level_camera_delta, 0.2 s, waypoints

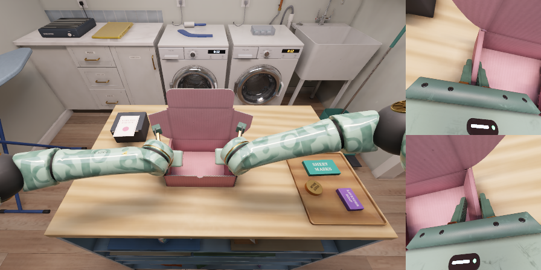R 97 510 369, 4 81 58, 100 -4 -2, 30. L -118 517 368, -1 82 58, 100 3 -2, 9. Base. Head 0 47. Camera 555, 0 73 68, 100 0 0

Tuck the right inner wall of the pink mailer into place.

R505508500500500496499 L499502501499500503497 B500500500
